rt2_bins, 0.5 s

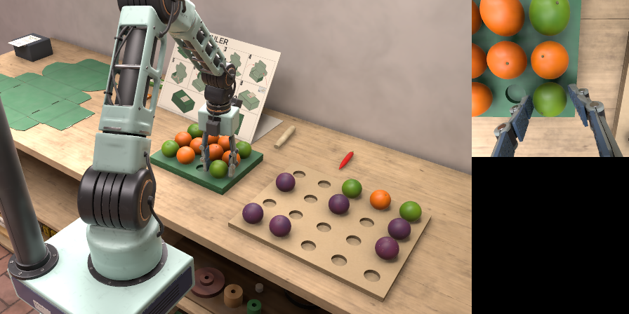R 493 123 55, -1 1 -100, 25 -97 -1, 62. Base. Camera -401 -537 842, 69 46 -56, 56 -83 0

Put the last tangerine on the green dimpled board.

0 137 99 176 128 128 118 141 128 128 128
